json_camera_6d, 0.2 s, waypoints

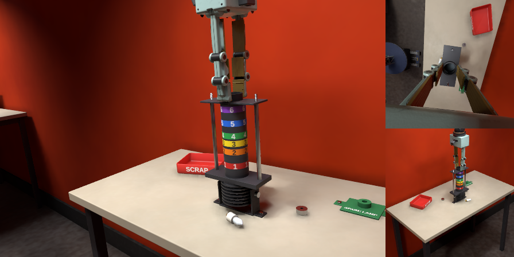R 89 -91 719, 9 97 22, 68 -22 70, 47. Camera 378, -9 -97 -22
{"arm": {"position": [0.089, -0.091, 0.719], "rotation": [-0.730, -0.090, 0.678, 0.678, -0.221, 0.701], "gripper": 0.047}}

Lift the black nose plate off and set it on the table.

{"arm": {"position": [0.088, -0.101, 0.717], "rotation": [-0.730, -0.090, 0.678, 0.678, -0.222, 0.701], "gripper": 0.038}}
